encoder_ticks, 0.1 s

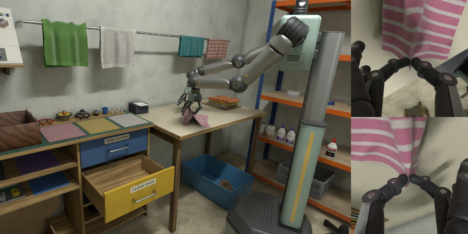R joints 57 1 -23 22 -33 -71 17, 719 -199 857, 7 -16 -99, 89 45 -1, 0, tips 0 -12 144, 23 88 141, 0 7 145, -23 83 143. L joints 34 -7 -8 57 -68 -84 105, 595 26 857, 4 -14 -99, -89 -45 3, 0, tips 0 11 143, 23 -78 145, 0 -7 144, -23 -78 145. Torso joints 862. Base. Camera 84 1497 1286, 39 -88 -29, -91 -42 6
2692,2065,1786,2298,1675,1241,2244,0,0,-12,144,23,88,141,0,7,145,-23,83,143,2433,1964,1963,2701,1273,1093,3247,0,0,11,143,23,-78,145,0,-7,144,-23,-78,145,862,0,0,2048

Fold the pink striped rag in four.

2704,2052,1782,2251,1723,1269,2202,0,0,-9,143,23,92,138,0,3,144,-23,84,142,2433,1977,1934,2689,1301,1122,3236,0,0,4,141,23,-78,145,0,4,139,-23,-77,145,886,0,0,2048
